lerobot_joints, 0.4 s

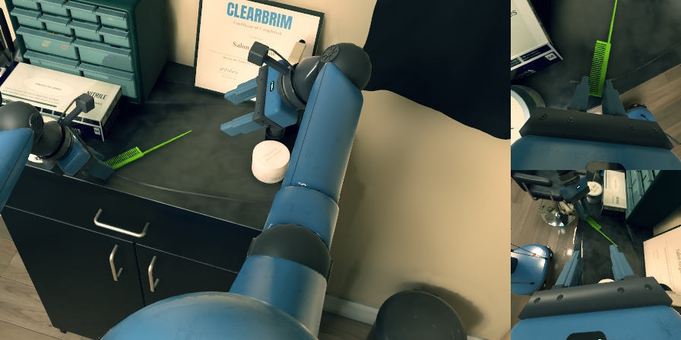R joints 0 46 56 47 -96 80, 691 -52 211, 3 73 -68, 94 20 26, 50. L joints 6 20 73 22 -69 135, 650 195 18, 43 -30 -85, -58 -82 0, 27. Torso joints 845. Camera 14 -237 935, 61 12 -78, 28 -96 6
{"right_j1.pos": 0.0, "right_j2.pos": 45.9, "right_j3.pos": 56.2, "right_j4.pos": 47.3, "right_j5.pos": -96.4, "right_j6.pos": 79.8, "right_grip.pos": 53, "left_j1.pos": 5.7, "left_j2.pos": 19.7, "left_j3.pos": 72.8, "left_j4.pos": 21.8, "left_j5.pos": -68.8, "left_j6.pos": 135.5, "left_grip.pos": 28, "t1.pos": 845.0}

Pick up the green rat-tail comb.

{"right_j1.pos": 0.0, "right_j2.pos": 45.8, "right_j3.pos": 56.3, "right_j4.pos": 47.3, "right_j5.pos": -96.5, "right_j6.pos": 79.9, "right_grip.pos": 53, "left_j1.pos": 4.8, "left_j2.pos": 20.1, "left_j3.pos": 83.4, "left_j4.pos": 20.6, "left_j5.pos": -79.0, "left_j6.pos": 137.9, "left_grip.pos": 0, "t1.pos": 845.0}
